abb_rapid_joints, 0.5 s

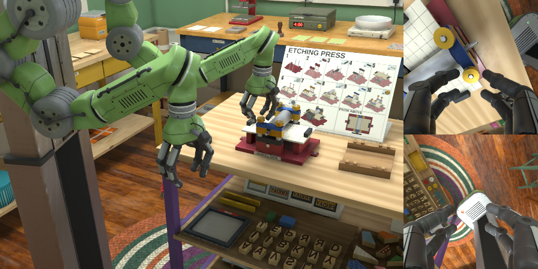R joints -3 -52 82 88 108 161 -118, 342 -192 196, 0 0 -100, -65 -76 0, 48, tips 18 -32 146, 18 32 147, -18 32 146, -18 -32 147. L joints 13 -3 36 82 99 164 128, 449 306 136, -7 9 -99, -79 -61 0, 35, tips 18 25 146, 18 -25 147, -18 -26 146, -18 25 146. Torso joints 824. Base. Camera 594 -1029 715, -22 87 -43, 97 23 -4
T_ROB_R: MoveAbsJ [-3.2,-52.2,81.6,87.6,108.2,160.7,-117.6], vmax, fine, tool0;
T_ROB_R: g_MoveTo 47.6;
T_ROB_R: Set_thumb [18.3,-31.7,146.4];
T_ROB_R: Set_index [18.4,31.9,146.6];
T_ROB_R: Set_middle [-18.4,31.8,146.5];
T_ROB_R: Set_ring [-18.4,-32.0,146.7];
T_ROB_L: MoveAbsJ [13.4,-3.0,35.8,82.4,99.5,163.6,127.5], vmax, fine, tool0;
T_ROB_L: g_MoveTo 34.7;
T_ROB_L: Set_thumb [18.5,25.3,146.5];
T_ROB_L: Set_index [18.4,-25.4,146.6];
T_ROB_L: Set_middle [-18.4,-25.6,146.5];
T_ROB_L: Set_ring [-18.4,25.0,146.3];
Set_torso [823.7];
Set_base [0.0,0.0,0.0];

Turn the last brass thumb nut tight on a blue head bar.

T_ROB_R: MoveAbsJ [-3.2,-52.2,81.6,87.5,108.2,160.7,-117.6], vmax, fine, tool0;
T_ROB_R: g_MoveTo 48.1;
T_ROB_R: Set_thumb [18.3,-32.2,146.3];
T_ROB_R: Set_index [18.4,32.0,146.5];
T_ROB_R: Set_middle [-18.4,31.9,146.4];
T_ROB_R: Set_ring [-18.4,-31.9,146.6];
T_ROB_L: MoveAbsJ [13.7,-5.1,41.5,77.2,100.3,163.6,138.6], vmax, fine, tool0;
T_ROB_L: g_MoveTo 33.1;
T_ROB_L: Set_thumb [18.5,23.7,146.5];
T_ROB_L: Set_index [18.4,-23.8,146.6];
T_ROB_L: Set_middle [-18.4,-24.1,146.5];
T_ROB_L: Set_ring [-18.4,24.9,146.5];
Set_base [-0.1,0.0,0.0];
